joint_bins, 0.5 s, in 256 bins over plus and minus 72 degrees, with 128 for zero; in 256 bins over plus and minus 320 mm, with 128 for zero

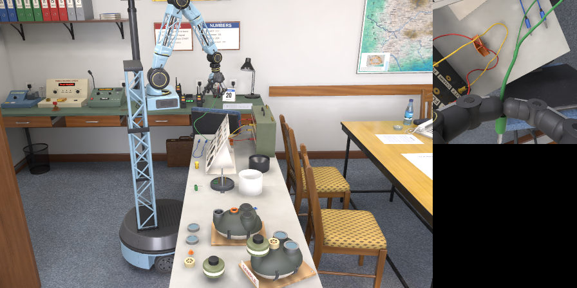R joints -1 14 15 137 -5 23 -111, 494 128 359, 10 6 -99, -65 76 -2, 0, tips 0 -14 158, 30 113 166, 0 8 160, -30 114 165. Torso joints 699. Camera -158 -2461 1024, 22 90 -36, 97 -24 -2

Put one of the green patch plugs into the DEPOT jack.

138 155 121 113 122 116 123 0 128 129 127 128 127 129 128 126 127 128 127 129 128
